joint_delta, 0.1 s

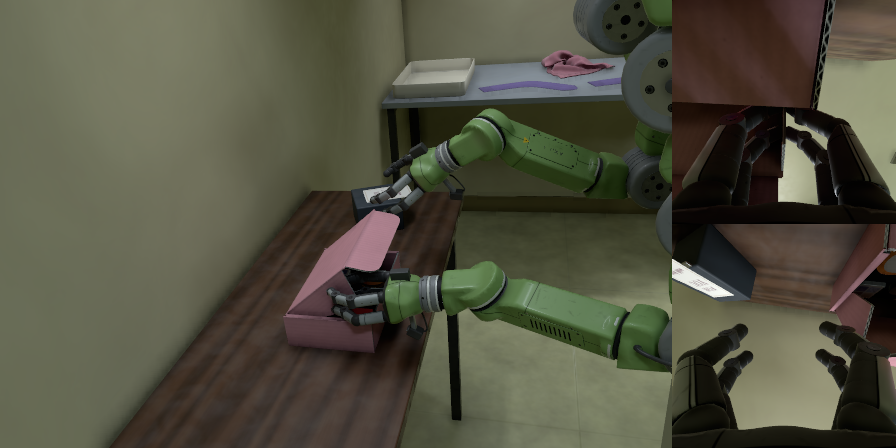R joints -5 -43 41 118 139 73 78, 488 -245 165, 81 -25 -54, 17 96 -20, 79, tips 18 -48 146, 18 48 147, -18 47 147, -18 -48 147. L joints -29 -15 -3 110 -64 -31 -7, 544 62 102, 99 -7 -11, 6 100 -3, 0, tips 18 6 146, 18 -6 145, -18 -6 146, -18 6 145. Torso joints 684. Base. Camera 306 914 673, 23 -87 -44, -97 -20 -12

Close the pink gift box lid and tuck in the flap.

R496512592464468658331501t500500501i500500499m500500500r500500500 L498505489492447506555501t500473482i501536473m501535476r501469480 B500500500
